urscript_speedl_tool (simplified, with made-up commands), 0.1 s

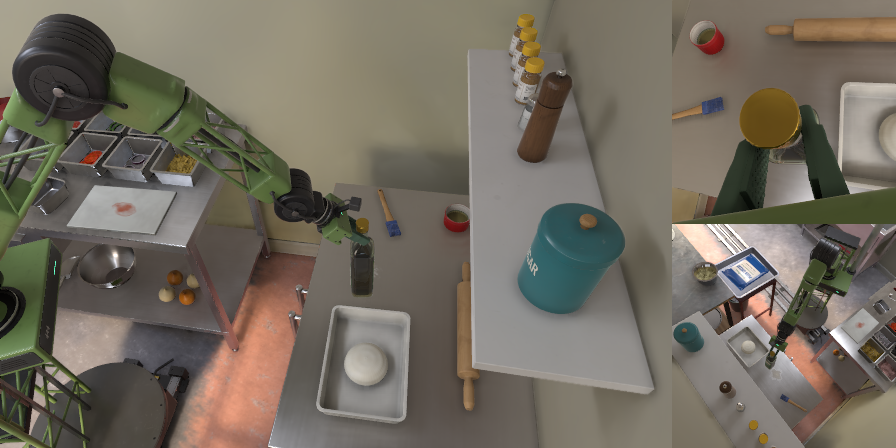R 39 879 720, 66 74 11, 16 0 -99, 27. Camera 1141, -3 75 66, 100 4 0

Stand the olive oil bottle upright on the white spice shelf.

speedl(in_tool([0.067, 0.002, -0.085, 0.00, 0.00, 0.00]), a=5)
rq_move(255)
